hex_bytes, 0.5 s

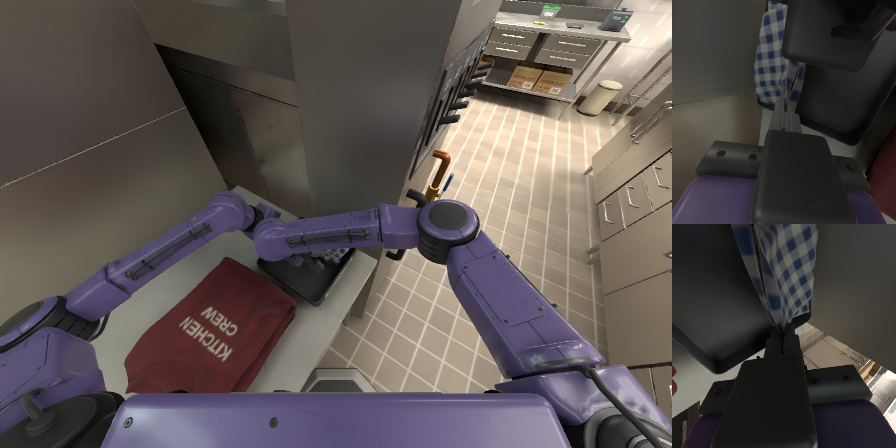R -50 572 349, 41 83 37, 46 -54 70, 7. L -158 557 410, 44 83 35, -46 54 -70, 2. Base. Head 0 52. Camera 685, 0 79 62, 100 0 0

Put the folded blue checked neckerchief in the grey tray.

80E6CF84E82E8047FEEBF7F3933856800800800F7E800800800800800
